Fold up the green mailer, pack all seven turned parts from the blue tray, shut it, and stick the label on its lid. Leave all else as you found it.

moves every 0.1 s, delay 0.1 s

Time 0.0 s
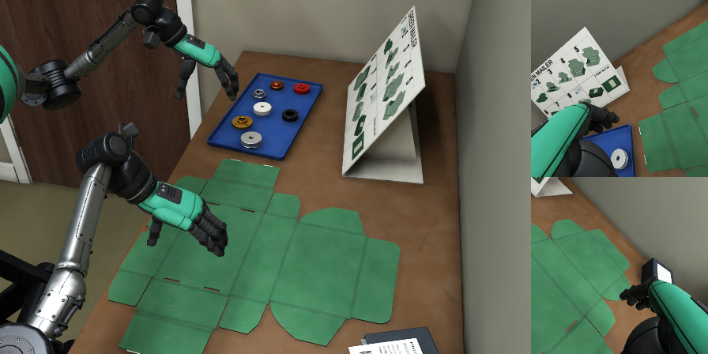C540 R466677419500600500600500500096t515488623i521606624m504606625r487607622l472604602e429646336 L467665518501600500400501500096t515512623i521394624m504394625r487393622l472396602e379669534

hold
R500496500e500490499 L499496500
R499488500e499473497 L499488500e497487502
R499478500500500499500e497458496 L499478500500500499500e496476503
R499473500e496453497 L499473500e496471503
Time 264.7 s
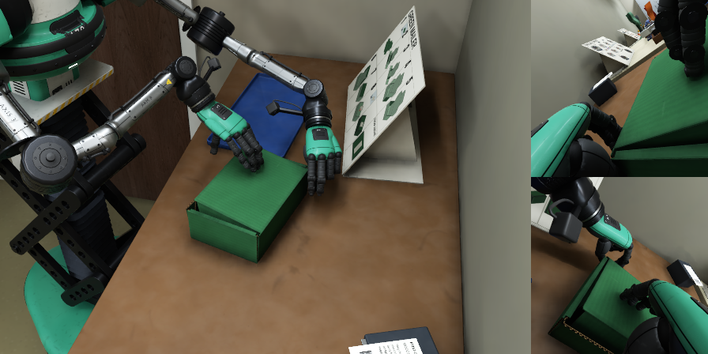C540 R483695500503600498589496454096t515489623i521606624m504609624r487606621l472602604e402661451 L527708488502591458496543590010t516466624i524441625m506441626r490460566l478461559e466659583

R498510501503500506500m500501501
R499510501502500504500m500498501
R499509501502500503500m500497501
R499507500m501495501
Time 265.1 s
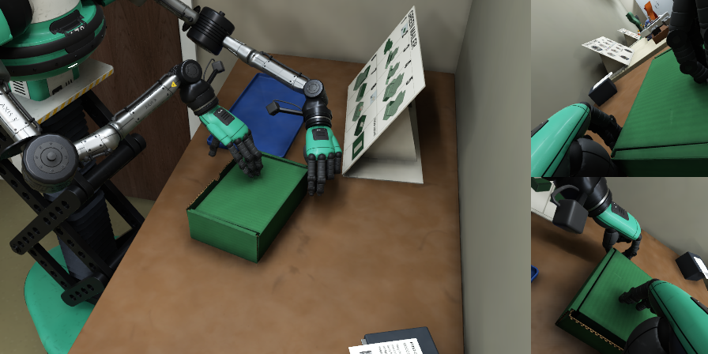C540 R483697501499600501588501453096t515490624i520601626m503612624r487605621l472603603e402661451 L527708489502591458496543590010t515466625i524441625m506441626r490460566l478461559e466659583

Ri501504499m501493502
Rm501491502 Lt501499499
Ri501505498m501490502
R499503500m501489503 L505497503
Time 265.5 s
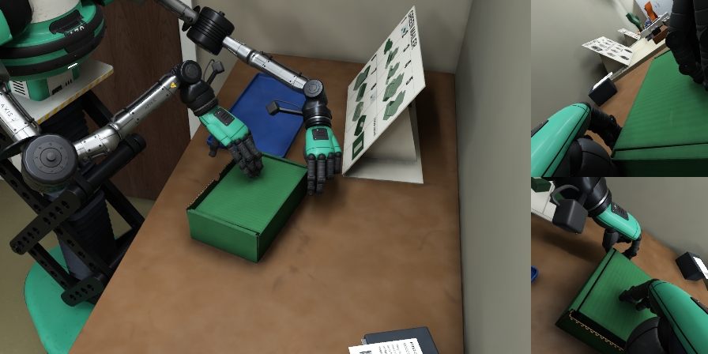C540 R483697501500600500588500453096t515490624i521604625m504611624r487605621l472603603e402661451 L527708488502590457496543590009t515465624i524441625m506441626r490460566l478461559e466659583

R499491500i500501500m501489503 L519488514
R498480497501500502500m501488503 L528477524
R497474489499500499500m500495501 L522465530501501500500
R493477478497500496500m499503499 L506458528504503499500
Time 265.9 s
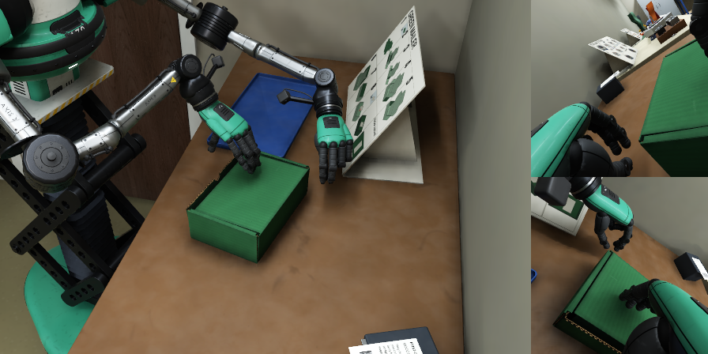C540 R482691499499600500588501453096t515490624i521605625m505599627r487605621l472603603e402660450 L535700497502591458496542591009t515465624i524441625m506441626r490460566l478461559e469655586

R489482466496500492500 L489459521510505499500
R486487457495500489500i500499500m500504499e469493464 L475467513517508499500e509478527
R484490452494500488500e463491462 L464474507523511499500
R485490451494500488500m500501500e459489464 L457478504526513498500
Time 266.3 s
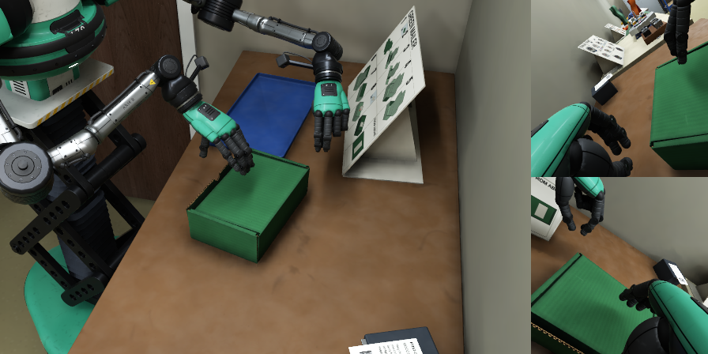C540 R478685482513599493587485454096t515490624i521604625m504604625r487605621l472603603e391657436 L527685504501598478507522597009t515465624i524441625m506441626r490460566l478461559e472646597

R485491451493500488500e456488468 L454480502528513498500
R485491451493500487500e454485471 L459482503525512498500
R485491451493500487500 L475489501515507499500
R486490451494500487500 L491496500
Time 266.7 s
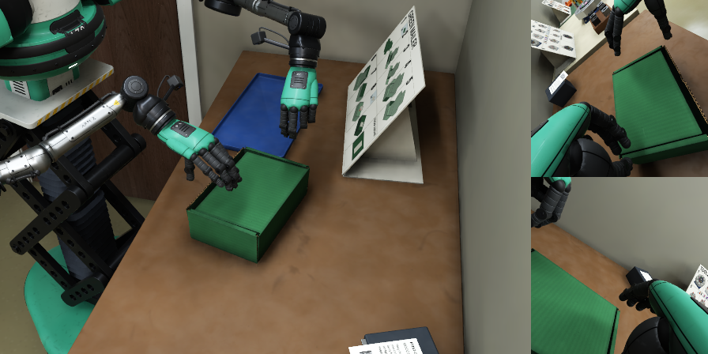C540 R472681462531594484583465457096t515490624i521604625m504604625r487605621l472603603e372651424 L512679506503600509521490597009t515465624i524441625m506441626r490460566l478461559e476639596

R486491452494500488500
R487493458494500489500
R492495475 L500500500
R497498491
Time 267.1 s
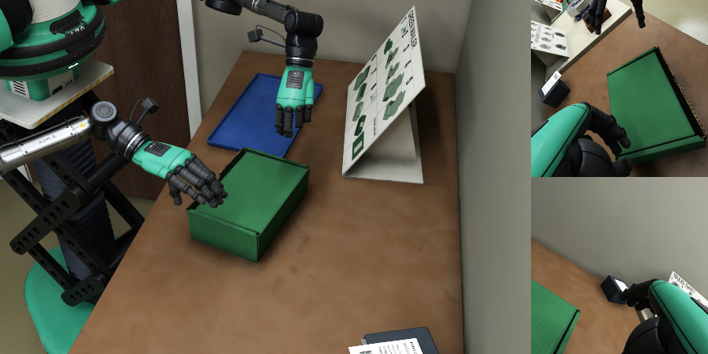C540 R468677445544587477577450460096t515490624i521604625m504604625r487605621l472603603e356644418 L512679506503599510521490597009t515465624i524441625m506441626r490460566l478461559e476639595

hold
hold
hold
R500500500
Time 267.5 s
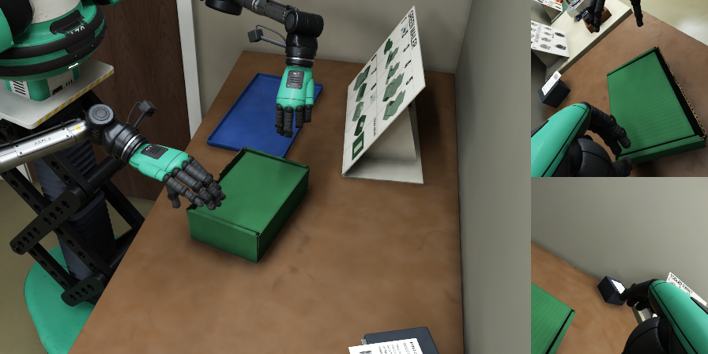C540 R468677445544587477577450460096t515490624i521604625m504604625r487605621l472603603e356644418 L512679506503599510521490597009t515465624i524441625m506441626r490460566l478461559e476639595

B499497504
B498491513
B496482525
B494473537
B492464547
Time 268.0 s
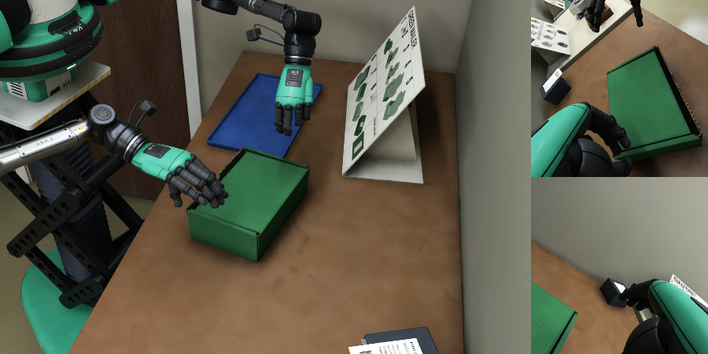C540 R470677446545587479579450464096t515490624i521604625m504604625r487605621l472603603e360644412 L510679510502600510517490598009t515465624i524441625m506441626r490460566l478461559e468639596

B491458556
B490453563
B490449569
B490447572
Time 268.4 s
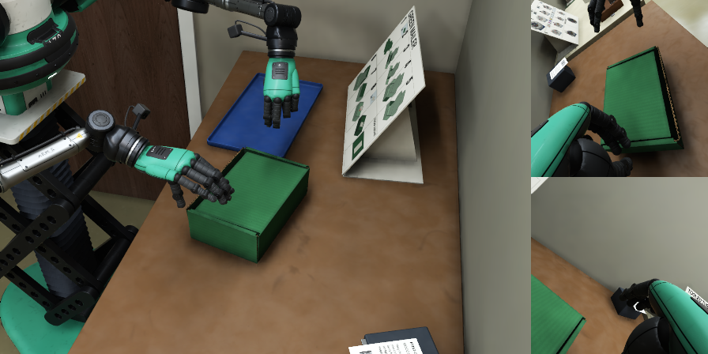C540 R472677448548587487584450477096t515490624i521604625m504604625r487605621l472603603e370644396 L502679517501599510500490599009t515465624i524441625m506441626r490460566l478461559e445639596

B490447572
B490448569
B490451565
B491456559
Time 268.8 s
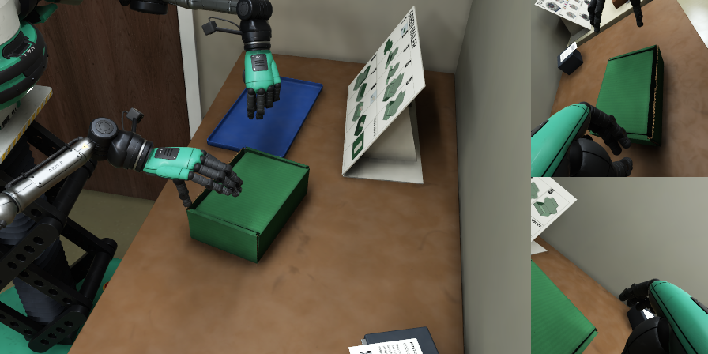C540 R475677451550587496587450494096t515490624i521604625m504604625r487605621l472603603e386644380 L491679525499599510481490598009t515465624i524441625m506441626r490460566l478461559e419639591

B492462551
B493470541
B495479529
B497488517
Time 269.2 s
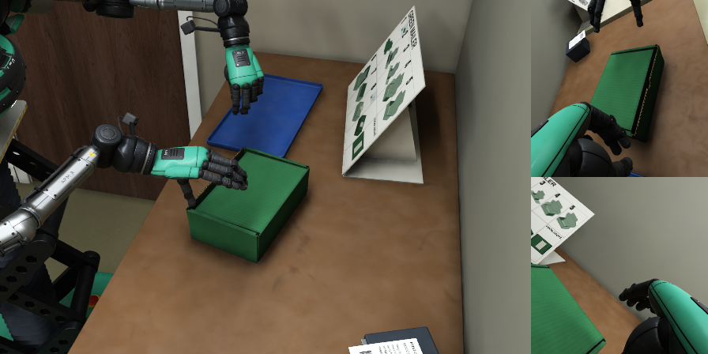C540 R477677453549587503587450506096t515490624i521604625m504604625r487605621l472603603e397644372 L482679528497599510467490594009t515465624i524441625m506441626r490460566l478461559e405639586

hold
hold
hold
hold
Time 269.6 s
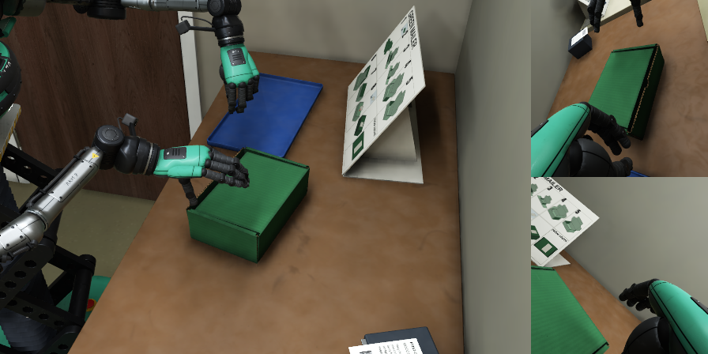C540 R478677454549587504586450508096t515490624i521604625m504604625r487605621l472603603e398644371 L481679530497599510466490593009t515465624i524441625m506441626r490460566l478461559e403639585

hold
hold
hold
hold
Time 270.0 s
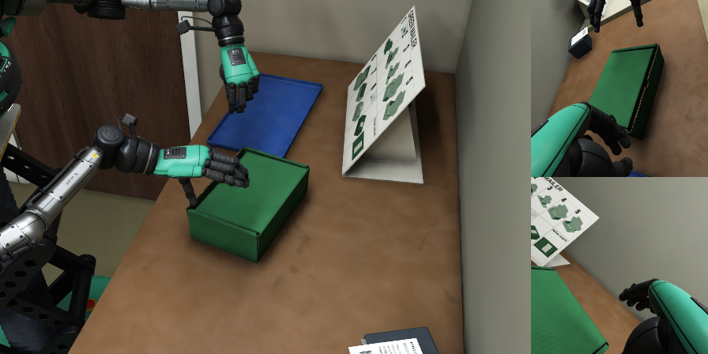C540 R478677454549587504586450508096t515490624i521604625m504604625r487605621l472603603e398644371 L481679529497599510466490593009t515465624i524441625m506441626r490460566l478461559e403639585

R500499500 L500499500
Re501502499 Le501502501
R500498500e502505499 L500498500e502505502
Re503508498 Le502509503
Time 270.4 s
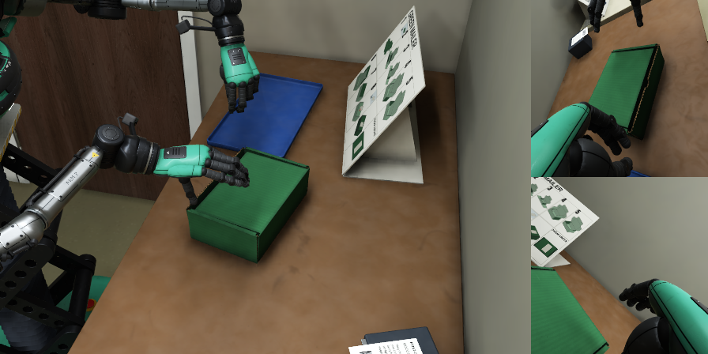C540 R478677454549587504586450508096t515490624i521604625m504604625r487605621l472603603e398645371 L481679529497599510466490593009t515465624i524441625m506441626r490460566l478461559e404640585

Re504510498 L500498500e503511503
R500499500e505512497 Le505513504
Re506514497 Le506514504
Re507515497 Le506515504
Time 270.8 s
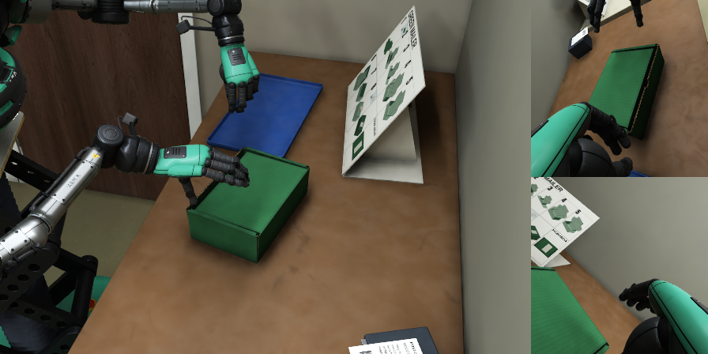C540 R478677454549587504587450508096t515490624i521604625m504604625r487605621l472603603e400649370 L481679529497599510466490593009t515465624i524441625m506441626r490460566l478461559e405645587

Re507516498 Le507516504
Re508517498 Le507516504
R500499500e508516498 Le507516503
R500499500e508514499 L500499500e507514502
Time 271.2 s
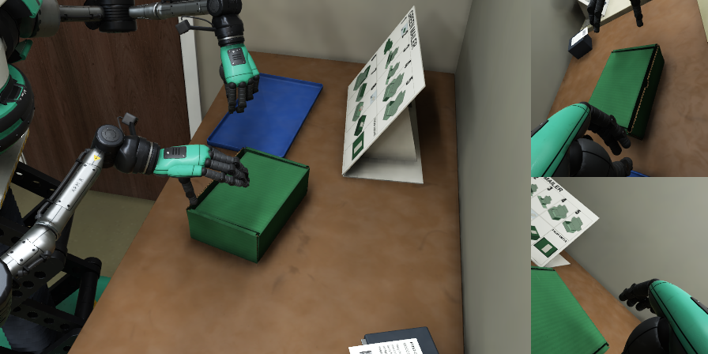C540 R478677454549587504586450508096t515490624i521604625m504604625r487605621l472603603e403656370 L481679529497599510466490593009t515465624i524441625m506441626r490460566l478461559e408652588

R500500500e506512499 Le506512502
R500500500e505510500 L500500500e505509501
R500500500e504507500 Le504507501
R500500500
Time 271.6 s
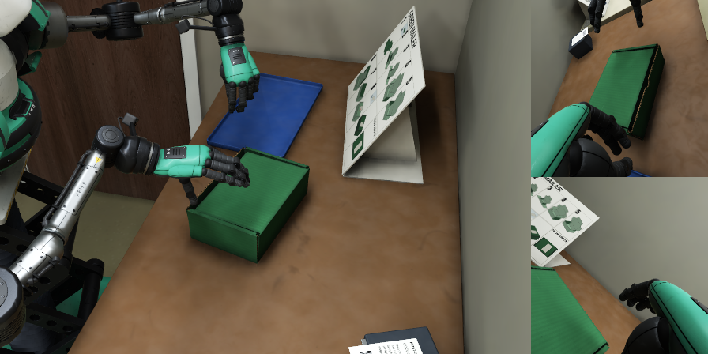C540 R478677454549587504586450508096t515490624i521604625m504604625r487605621l472603603e406660369 L481679529497599510466490593009t515465624i524441625m506441626r490460566l478461559e410656589

hold
hold
hold
hold
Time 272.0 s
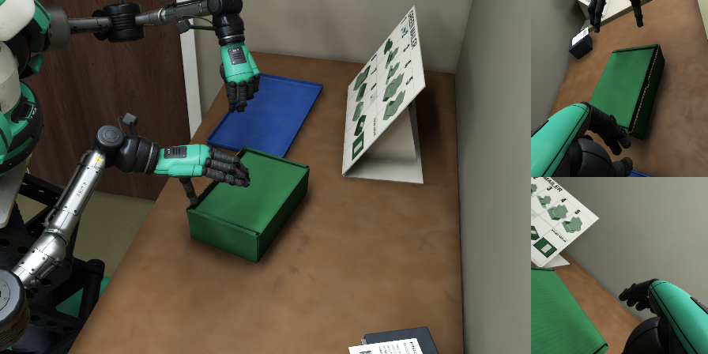C540 R478677454550587504586450508096t515490624i521604625m504604625r487605621l472603603e406660369 L481679530497599510466490593009t515465624i524441625m506441626r490460566l478461559e410656589

hold
hold
Rt500499500i501501500r500487501l500497502
Ri502502500m501501500r500458493l502473506
Rt500499500m502502500r502439465l506445493
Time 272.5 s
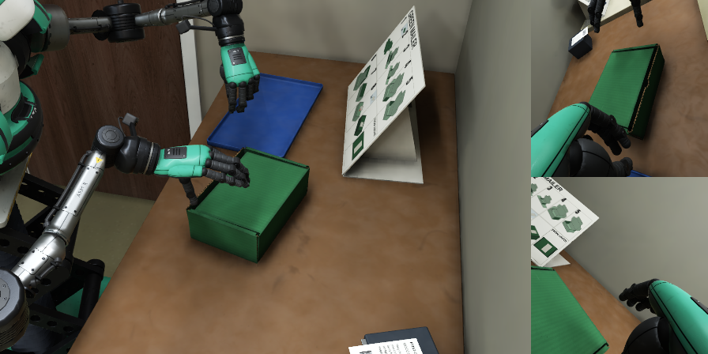C540 R478677454550587504586450508096t515489623i522605624m504604625r487596622l472600605e406660369 L481679530497599510466490593009t515465624i524441625m506441626r490460566l478461559e410656589

Rt500499500r503453449l507442464
Rr502481460l504467454
Rr501497482l501493469
Rl500503489
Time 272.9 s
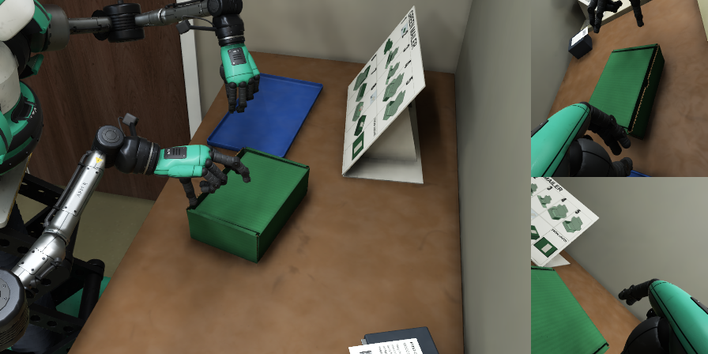C540 R478677454549587504586450508096t515488623i523605625m506606626r490540572l479537568e406660369 L481679530497599510466490593009t515465624i524441625m506441626r490460566l478461559e410656589

R500500499t500505502i500498501m500499500r500501495l500501495
R507501485500500499500t500511502i500493501m500493500
R517503465500500498500t500515501i500488501m500488500r500501497
R523504450501499497500t500511500i501489500m500489500
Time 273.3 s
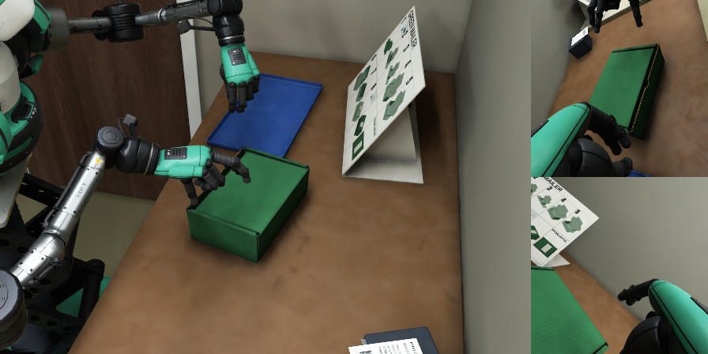C540 R480678451550586504586450508091t515495625i523599626m506602626r490540567l478539560e401656365 L481679530497599510466490593009t515465624i524441625m506441626r490460566l478461559e410656589

R525503446501499496500i501490500m500488500
R525503446501499496500i500490500m500488500
R525504447501499496500t500502498i500490500m500488500
R525504448501499496500t500508500i500490500m500489500
